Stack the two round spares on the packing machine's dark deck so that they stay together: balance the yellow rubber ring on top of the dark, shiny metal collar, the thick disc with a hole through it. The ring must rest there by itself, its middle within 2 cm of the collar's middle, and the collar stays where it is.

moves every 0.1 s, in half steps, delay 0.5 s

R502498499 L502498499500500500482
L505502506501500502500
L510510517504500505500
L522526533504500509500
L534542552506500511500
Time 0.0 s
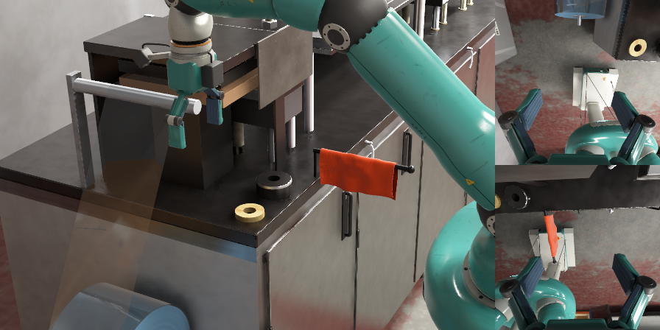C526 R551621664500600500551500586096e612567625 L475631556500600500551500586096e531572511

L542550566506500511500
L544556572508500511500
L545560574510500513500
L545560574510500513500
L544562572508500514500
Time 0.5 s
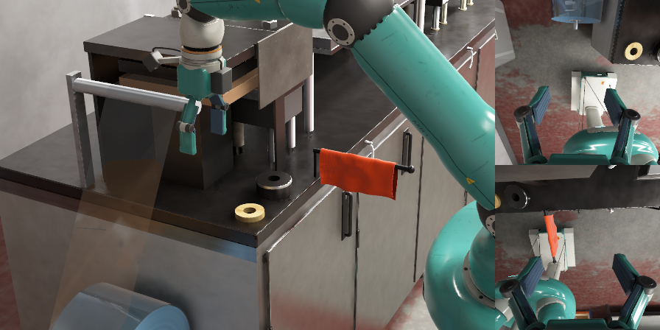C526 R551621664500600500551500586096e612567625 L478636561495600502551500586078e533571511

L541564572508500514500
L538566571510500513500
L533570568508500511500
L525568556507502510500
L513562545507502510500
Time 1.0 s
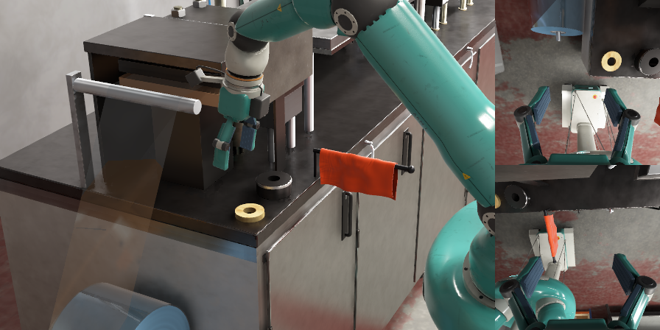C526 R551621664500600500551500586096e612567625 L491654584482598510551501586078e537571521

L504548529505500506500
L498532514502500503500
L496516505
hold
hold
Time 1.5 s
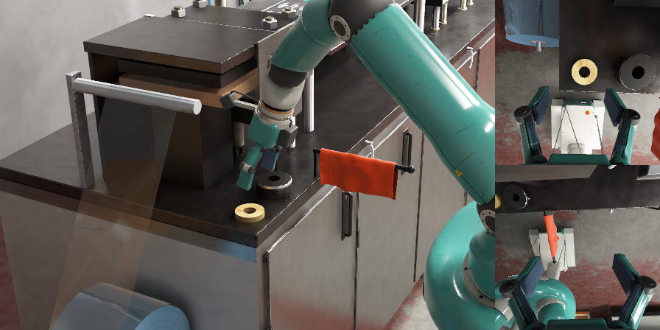C526 R551621664500600500551500586096e612567625 L499674601472595517552500586078e537578535

hold
hold
hold
L502494499
hold
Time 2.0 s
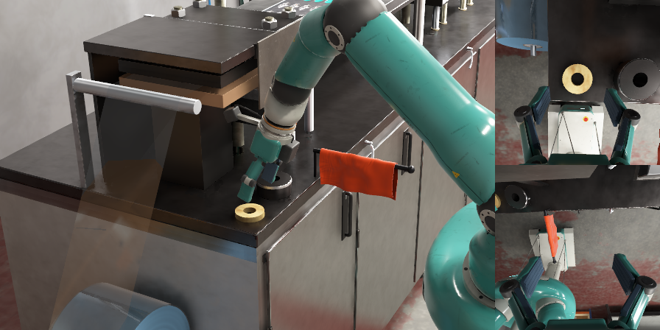C526 R551621664500600500551500586096e612567625 L498679603471594517551500586078e536582538

hold
hold
L497506500
L494518502
L489532506
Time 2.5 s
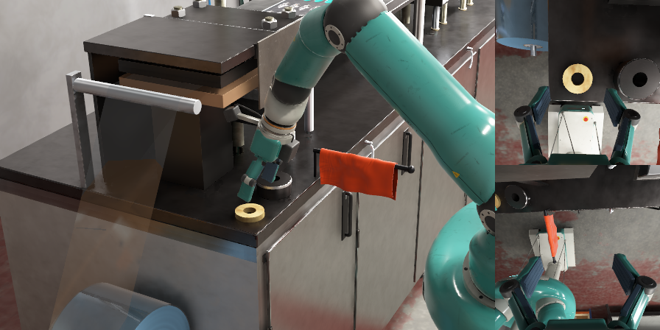C526 R551621664500600500551500586096e612567625 L498678603471594518552500586078e536581538

L486542508
L486540508
L490532507501498502500
R502496499 L494520505
L498512501
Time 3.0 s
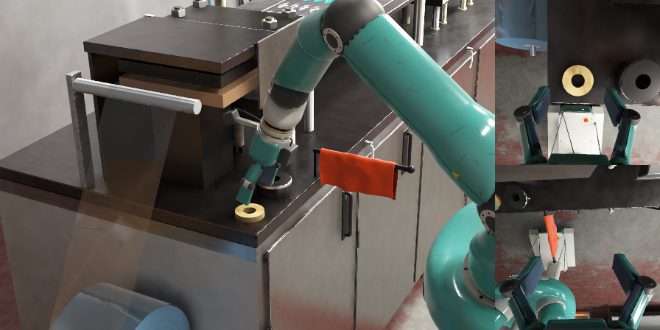C526 R551621664500600500551500586096e612567625 L497683604471594517552500586078e534584540

hold
L500498500
hold
L502498499500500500470
hold
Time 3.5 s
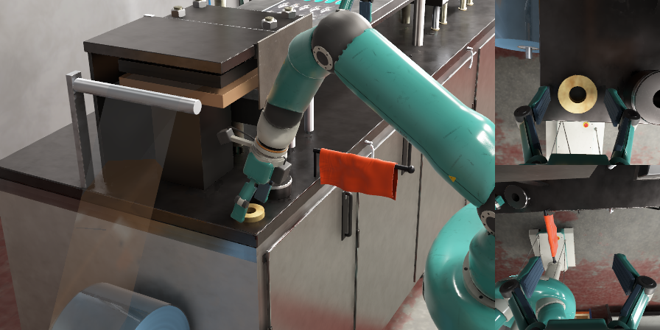C526 R551621664500600500551500586096e612567625 L494691605470594517551500586078e532591543

hold
L500496500
hold
hold
hold
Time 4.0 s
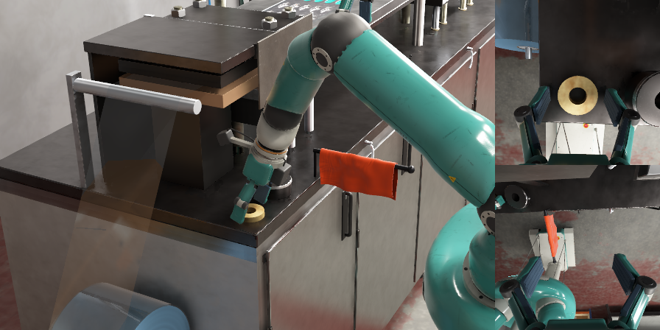C526 R551621664500600500551500586096e612567625 L494691605470594517551500586073e532591543

hold
L502486499
L503472500500500500490
L506452508
L510440517
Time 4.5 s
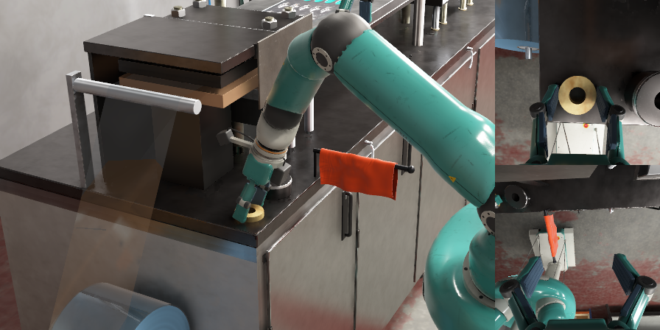C526 R551621664500600500551500586096e612567625 L494691605470594518551500586054e532591543

L523452540
L534470562
L540488570
L537498567
L531502554
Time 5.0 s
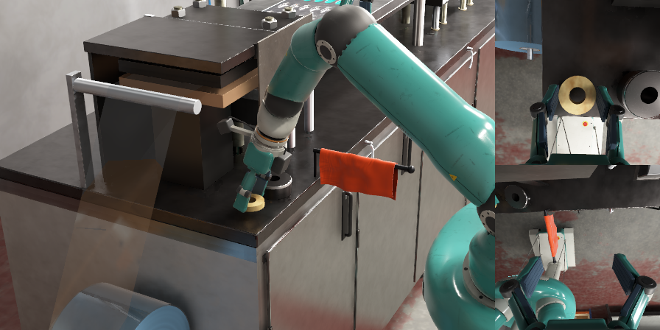C526 R551621664500600500551500586096e612567625 L495682607470594518551500586054e534586542

L525502544
L517500530
L510498517
L506498508
hold
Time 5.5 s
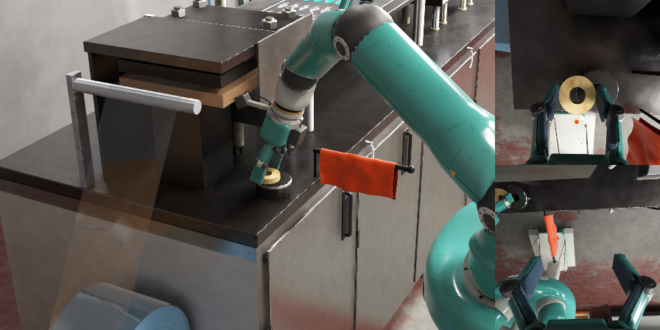C526 R551621664500600500551500586096e612567625 L504679624470594517551500586053e542592553

hold
hold
L499502498
L499510498
L500512500
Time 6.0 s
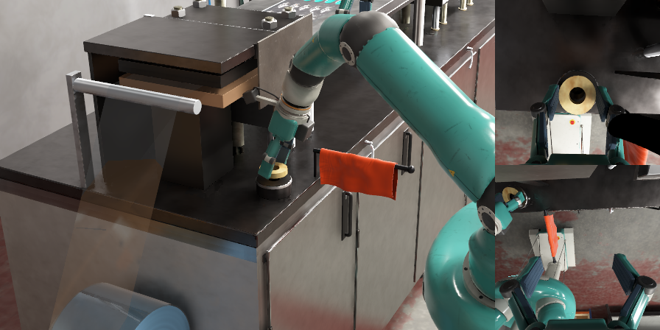C526 R551621664500600500551500586096e612567625 L507680629470594517551500586053e544594557

L502510499
L502506499
L502504499
hold
hold
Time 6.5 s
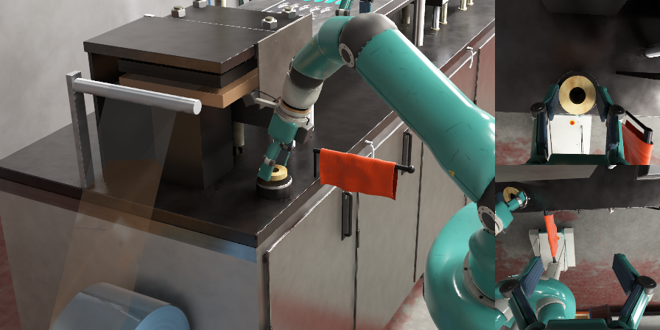C526 R551621664500600500551500586096e612567625 L507682629470594517551500586053e543595557

L500500500500500500519
hold
hold
hold
hold
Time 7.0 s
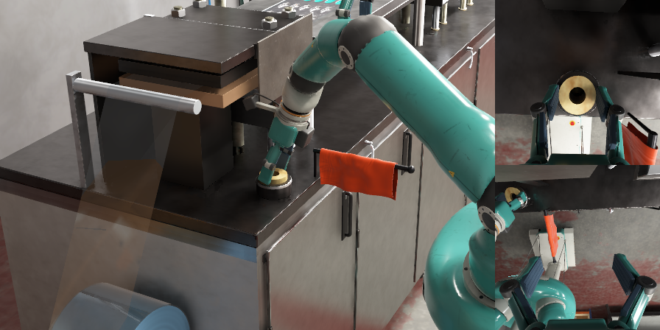C526 R551621664500600500551500586096e612567625 L507683629470594517551500586053e543596558

hold
L503490498500500500524
L506476495
L514456489
L523434480
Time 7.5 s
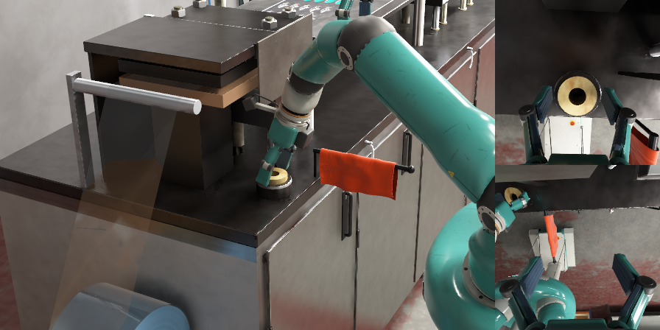C526 R551621664500600500551500586096e612567625 L507684629470594517551500586072e543596558

L527422470
L529424458
L526438461
L518458471
L510478483
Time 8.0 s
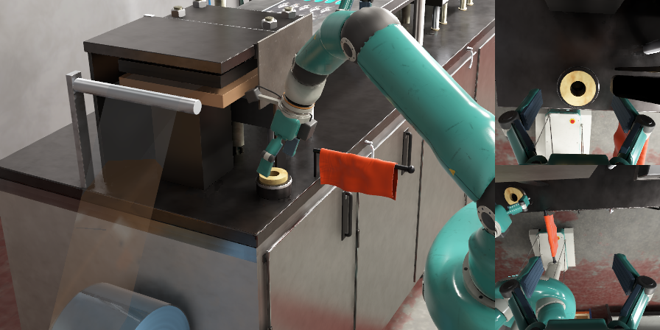C526 R551621664500600500551500586096e612567625 L509677627470594518551500586096e544592556

hold
L502496499
hold
hold
hold
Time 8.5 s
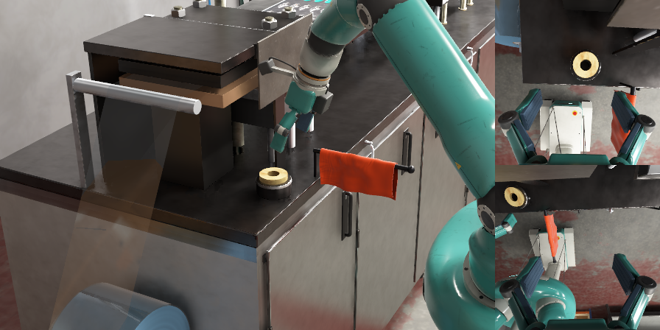C526 R551621664500600500551500586096e612567625 L515661618470594518551500586096e549577545

hold
hold
hold
hold
hold
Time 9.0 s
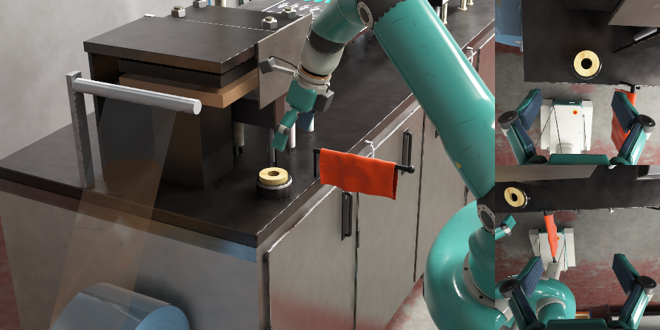C526 R551621664500600500551500586096e612567625 L515661618470594517551500586096e549576545

hold
hold
hold
hold
hold
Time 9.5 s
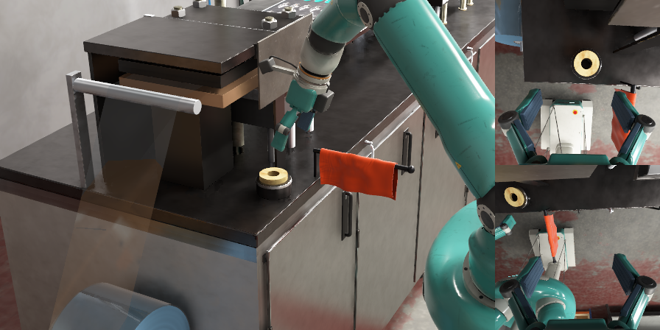C526 R551621664500600500551500586096e612567625 L515661618470594517551500586096e549576545

hold
hold
hold
hold
hold
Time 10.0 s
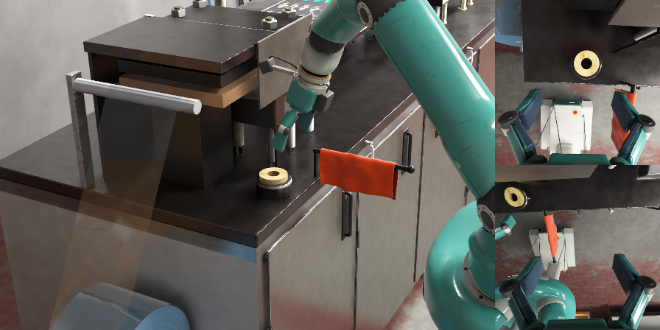C526 R551621664500600500551500586096e612567625 L515661618470594517551500586096e549576545

done
